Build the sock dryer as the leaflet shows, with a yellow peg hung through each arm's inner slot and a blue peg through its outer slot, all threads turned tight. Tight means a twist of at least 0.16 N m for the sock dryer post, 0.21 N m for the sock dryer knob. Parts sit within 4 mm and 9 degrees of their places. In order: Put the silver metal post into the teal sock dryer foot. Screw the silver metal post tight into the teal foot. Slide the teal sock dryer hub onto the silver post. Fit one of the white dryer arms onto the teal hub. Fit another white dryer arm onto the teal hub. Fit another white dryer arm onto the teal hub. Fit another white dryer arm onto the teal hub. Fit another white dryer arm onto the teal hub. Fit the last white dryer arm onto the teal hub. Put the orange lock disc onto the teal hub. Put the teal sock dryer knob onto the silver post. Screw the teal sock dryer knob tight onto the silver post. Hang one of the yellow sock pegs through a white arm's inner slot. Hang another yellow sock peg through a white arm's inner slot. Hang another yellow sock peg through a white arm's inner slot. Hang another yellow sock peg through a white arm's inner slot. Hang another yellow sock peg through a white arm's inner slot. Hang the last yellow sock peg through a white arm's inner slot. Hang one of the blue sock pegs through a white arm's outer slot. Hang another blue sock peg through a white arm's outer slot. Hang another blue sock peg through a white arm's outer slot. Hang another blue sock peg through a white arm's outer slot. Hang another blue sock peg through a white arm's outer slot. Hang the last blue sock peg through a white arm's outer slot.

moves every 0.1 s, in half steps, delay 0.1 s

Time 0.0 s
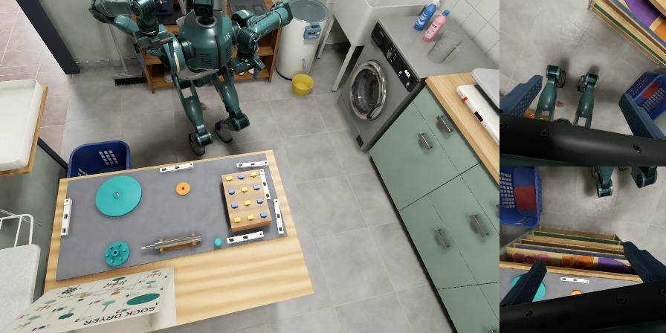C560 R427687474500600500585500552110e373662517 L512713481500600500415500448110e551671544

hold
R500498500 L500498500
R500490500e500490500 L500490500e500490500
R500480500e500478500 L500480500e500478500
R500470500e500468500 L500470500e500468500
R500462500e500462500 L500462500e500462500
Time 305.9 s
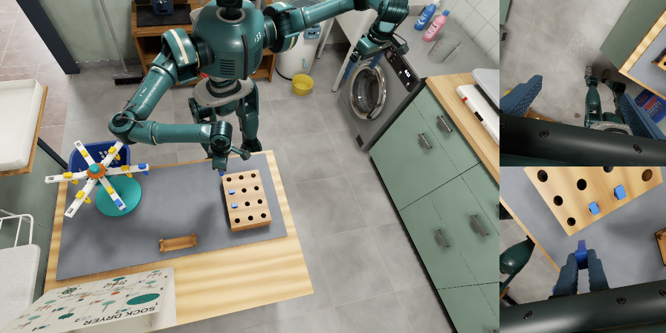C560 R489718375498600501486501401014e420674384 L609656440500600500412500452110e618628510

R378448454500552506500
R378452454500552506500
R378454454500554504500
R380456454497554503500
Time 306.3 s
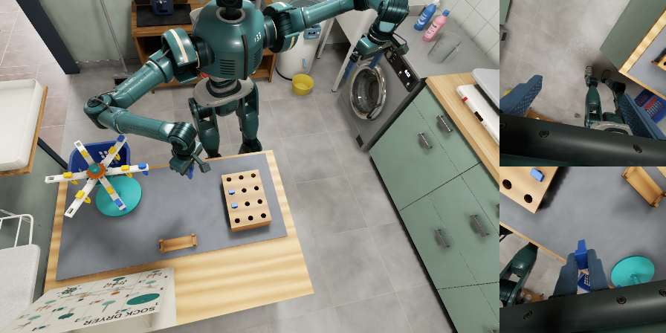C560 R462706364495600504448500415014e401668395 L609656440500600500412500452110e618628510

R380460454497554503500
R380462454494552500500
R381464451490552497500
R381468451490554497500
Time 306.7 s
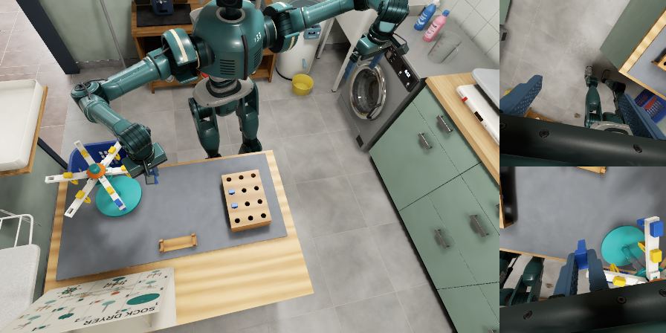C560 R435697354496600502418498443014e390665405 L609656440500600500412500452110e618628510

R381472451492552497500
R383480450492552497500
R383486450493554499500
R381492451496554500500
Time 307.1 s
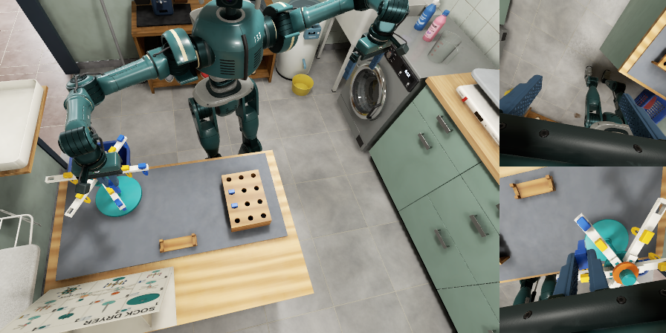C560 R409692343499600497402499481014e386663411 L609656440500600500412500452110e618628510

R384500452499552498500
R393508455501546497500e529494465
R409514461502540499500e537488459
R434520471503532501500e536490462
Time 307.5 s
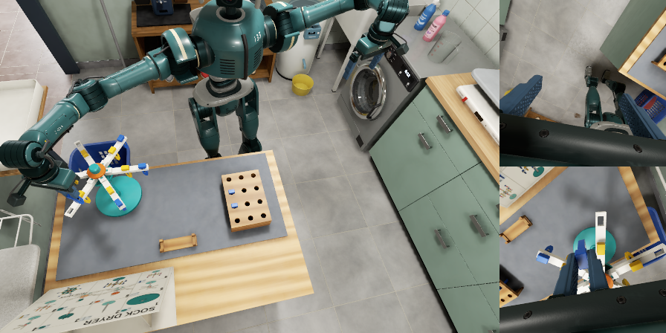C560 R384692333501600498402501519014e390663406 L609656440500600500412500452110e618627510

R458524480503520501500e530492468
R478516487501510502500
hold
hold
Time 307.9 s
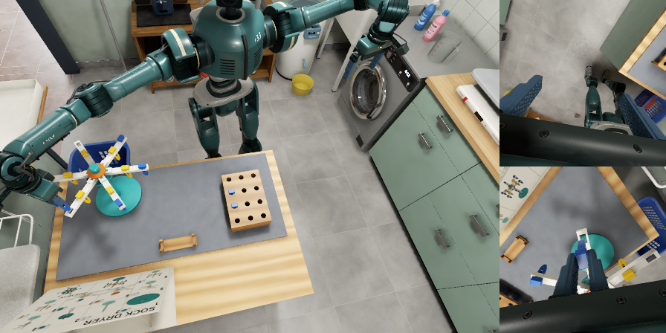C560 R375696329501600499406501533014e396661399 L609656440500600500412500452110e618628510

hold
R502502499
R500506500
R498508501500498500500
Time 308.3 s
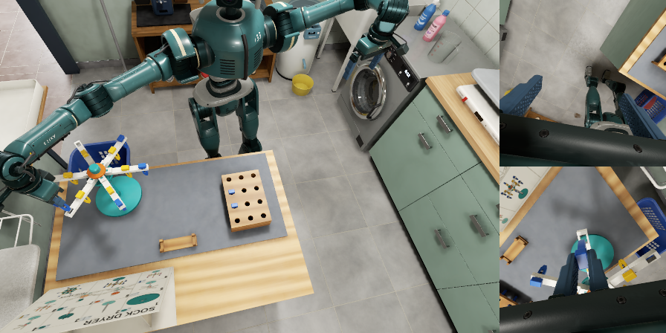C560 R375696329500600499405500533014e396661399 L609656440500600500412500452110e618628510

R498510501
R498510501
R498510501
R500512500
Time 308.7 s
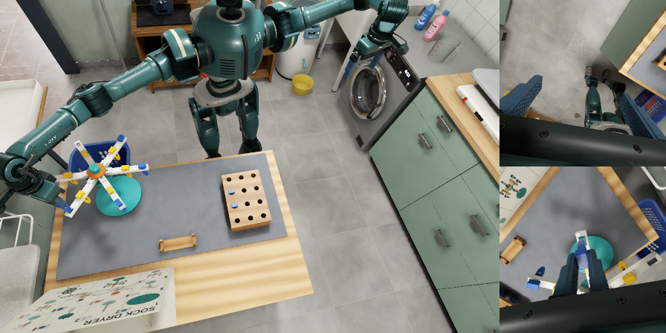C560 R375698330500600499405500532014e395662400 L609656440500600500412500452110e618628510

R500512500
hold
hold
hold
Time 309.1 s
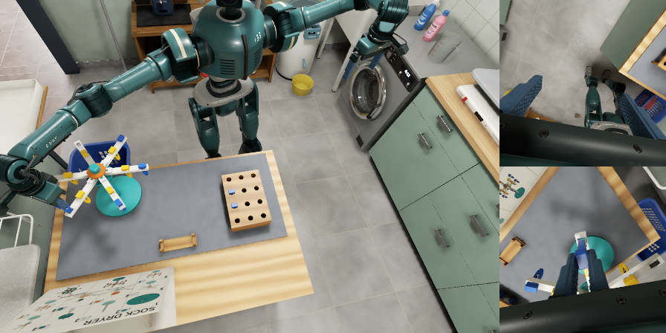C560 R375700330500600500405500532014e395662400 L609656440500600500412500452110e618628510

R502512499
R501528497
R499540498
R500546500
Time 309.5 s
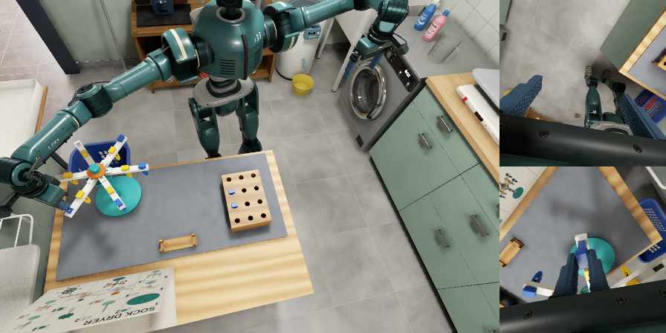C560 R375704329500600500405500532014e394663401 L609656440500600500412500452110e618628510

R500540500
R499530498500500500510
R500516500
R500506500
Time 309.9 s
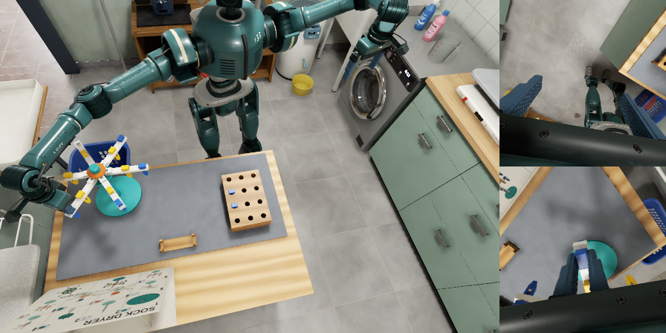C560 R375712329500600500405500532014e393666402 L609656440500600500412500452110e618628510

hold
hold
hold
hold
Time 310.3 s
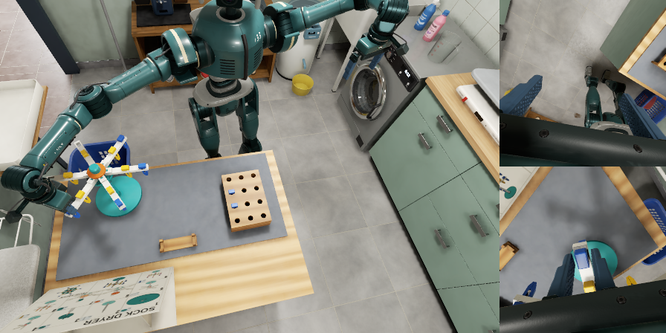C560 R375712329500600500405500532024e393666402 L609656440500600500412500452110e618628510

hold
R504480500500498500500
R513462501500494500509
R536460505499484498500
R563468511497472499500
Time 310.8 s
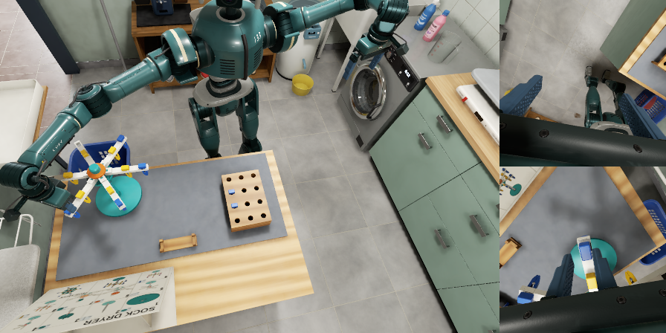C560 R377707330500600499404500528031e393665402 L609656440500600500412500452110e618628510

R588478514495458498500
R606488517494450496500
R620498518491446495500
R624508519491444495500
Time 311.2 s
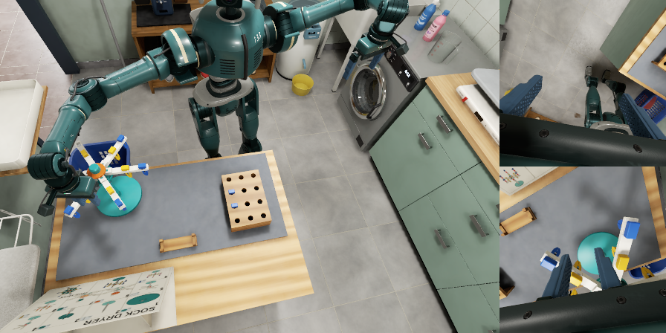C560 R398703333503600496400503495033e388665408 L609656440500600500412500452110e618628510

R622516520492444497500
R622522518493444499500
R624530519494442500500
R624538519494442500500
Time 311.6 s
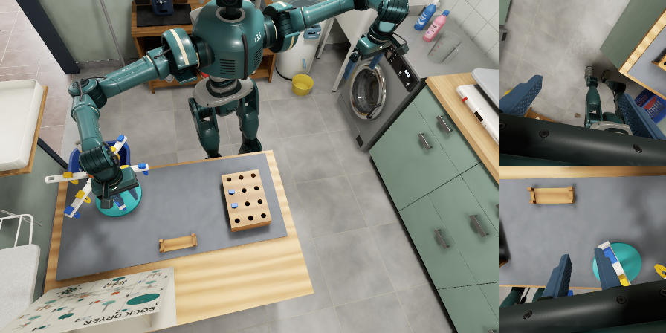C560 R425707337507599492411502454033e387665409 L609656440500600500412500452110e618628510

R624546519496444502500
R622552520497444503500e540516456
R620554520498444505500e550516452
R620554518499444507500
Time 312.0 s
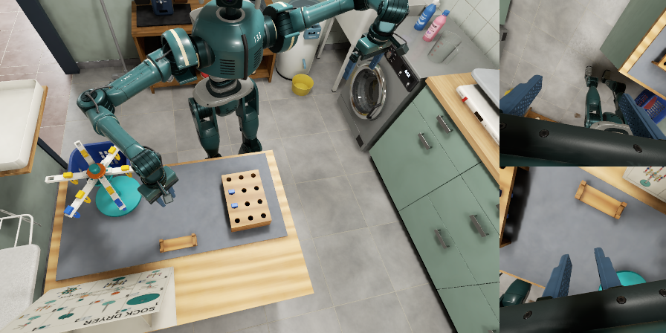C560 R453718342508599492440498420033e394669401 L609656440500600500412500452110e618628510

R620556520500444506500
R620556520501446508500
R619554521503446507500
R617552522505444507500
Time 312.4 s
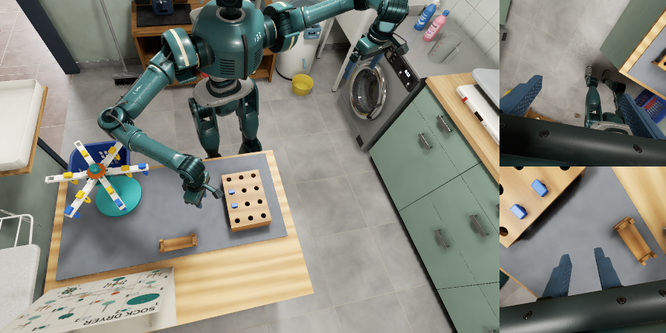C560 R480730347504600496479497402033e410675390 L609656440500600500412500452110e618628510

R609546518505448507500
R596540517505456507500
R570532513502468504500
R544524508500480500500
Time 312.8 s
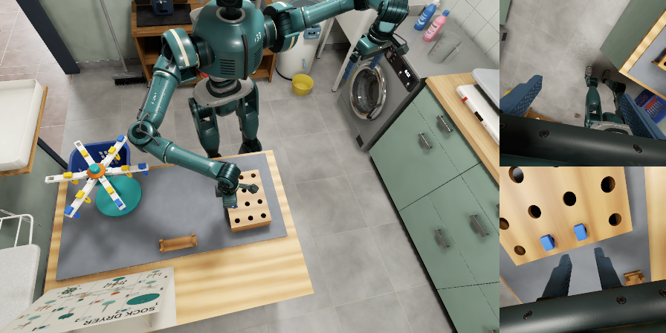C560 R502740351500600501516501401033e432681382 L609656440500600500412500452110e618628510

R521512504499490498500
hold
R500500500500500500500
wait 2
R498510496
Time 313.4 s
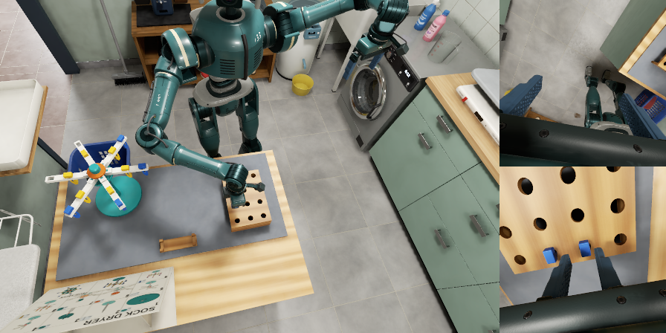C560 R506742352500600500523500403033e437683381 L609656440500600500412500452110e618628510

R498522494
R498530496
R498532496497502499500
R499528498
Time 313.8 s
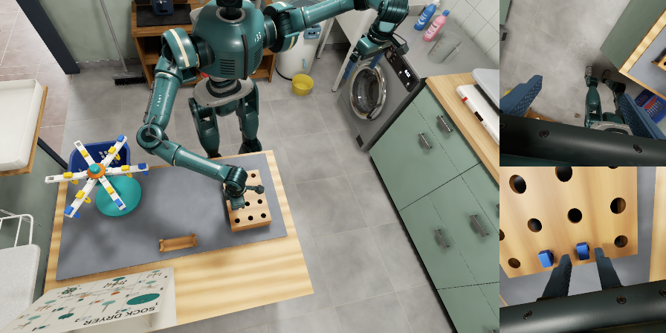C560 R506746351500600500523500403033e438685382 L609656440500600500412500452110e618628510

R498520501500500500500
R500512500
R500506500
R500502500
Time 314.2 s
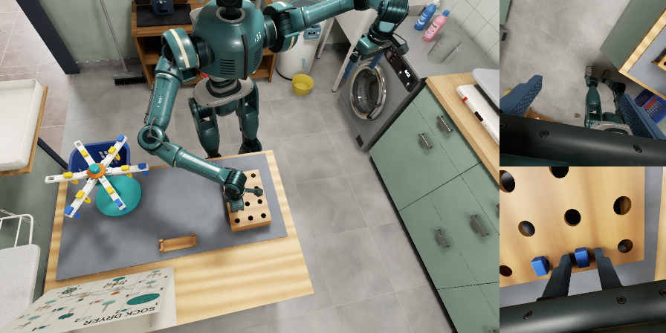C560 R506751351500600500522500402033e438686382 L609656440500600500412500452110e618628510

R500502500500500500466
hold
hold
hold
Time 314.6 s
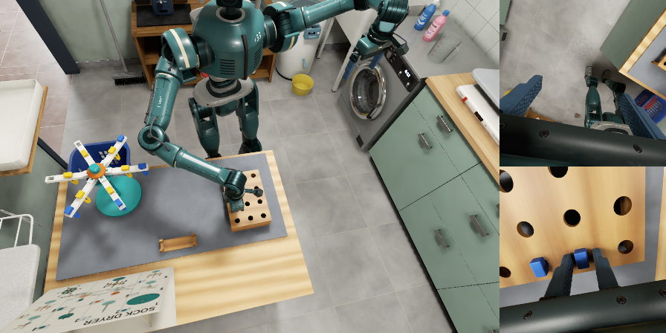C560 R506752351500600500522500402024e438687382 L609656440500600500412500452110e618628510

hold
hold
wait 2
R500470500
R500440500
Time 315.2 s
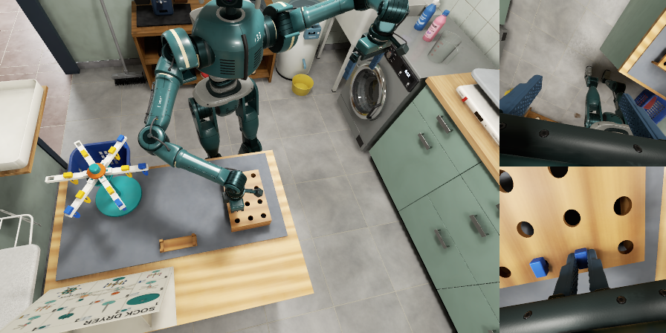C560 R506752351500600500522500402014e438687382 L609656440500600500412500452110e618628510

R496416502
R487406505500502500500
R463406511500508500500
R437412519500514500500
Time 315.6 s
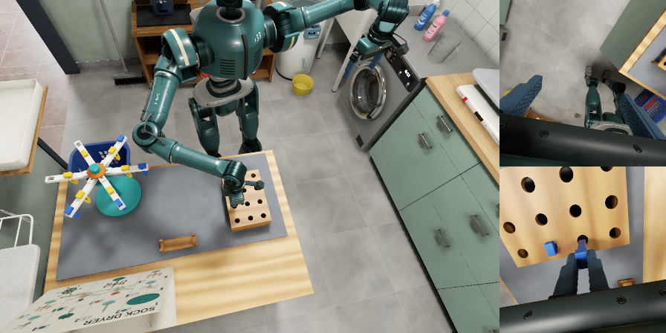C560 R505734351500600499522499402014e435680381 L609656440500600500412500452110e618628510

R412418527503520501500
R392424533503524501500e401462533
R384430534500524500500e396462547
R379434536501524502500
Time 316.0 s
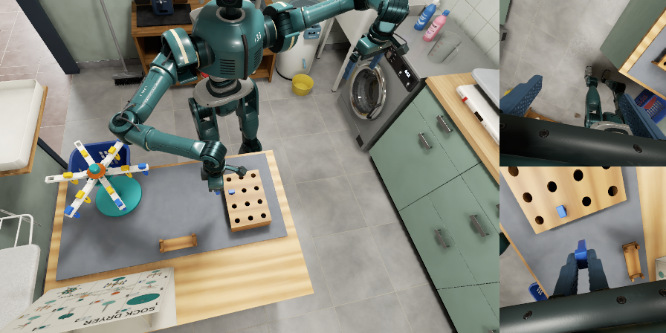C560 R487716357501600499507499400014e417672385 L609656440500600500412500452110e618628510

R379440536503526501500
R379446536503526501500
R379450536503526501500
R379452536502526499500
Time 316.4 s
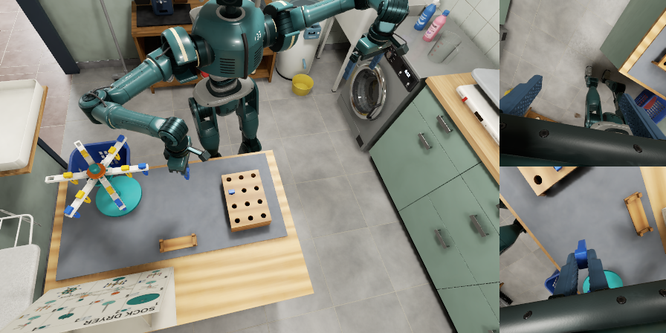C560 R460702364500600499488499401014e395665400 L609656440500600500412500452110e618627510

R379458536500528500500e432490594
R377466537501528502500e443494594
R379474536503526501500e451496598
R381482535502526499500e460490603
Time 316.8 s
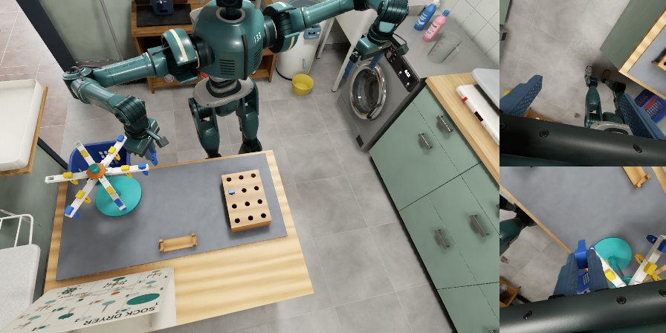C560 R433693372500600499468499405014e380662421 L609656440500600500412500452110e618628510

R379492536502526499500e469470610
R379496536500526500500e481444613
R381498535501526502500e495428610
R382500535499526503500e506434595
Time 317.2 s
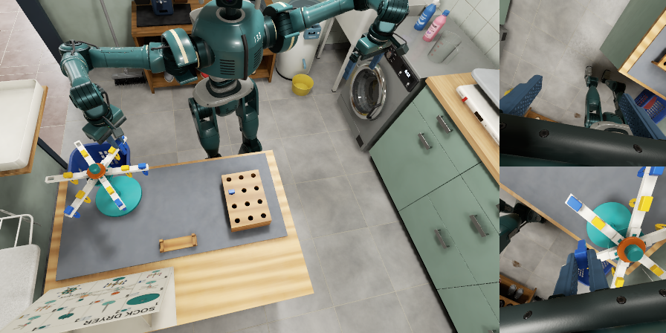C560 R406690380501600500450501414014e373655445 L609656440500600500412500452110e618628510

R382504533498526501500e507464577
R382510533500524500500
R392514531500522500500
R405518528500522500500
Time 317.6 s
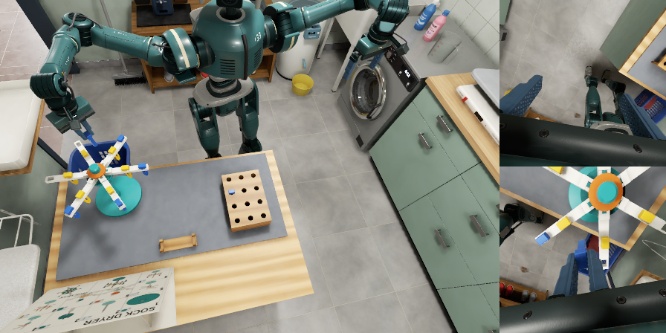C560 R379691387501600500434500425014e374646462 L609656440500600500412500452110e618628510

R431522521501516502500
R456522514501510502500
R479514506
hold
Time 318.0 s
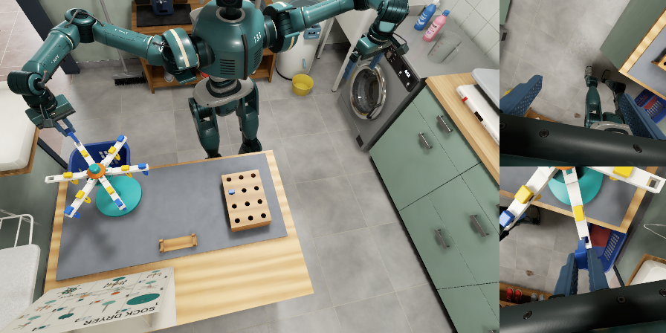C560 R363696392500600500425500434014e374647467 L609656440500600500412500452110e618628510

hold
hold
hold
R499506498
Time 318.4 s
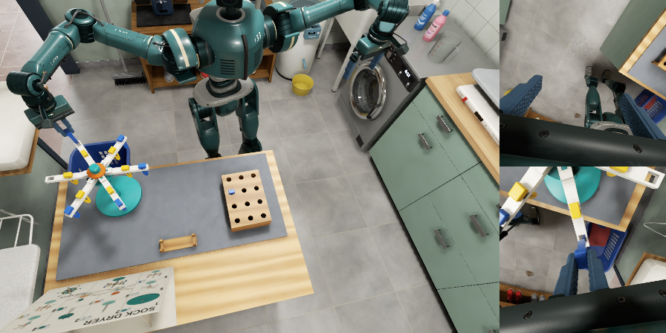C560 R362696392500600500425500434014e374647467 L609656440500600500412500452110e618628510

R501510497500498500500
R501512497
R500512500
R500510500
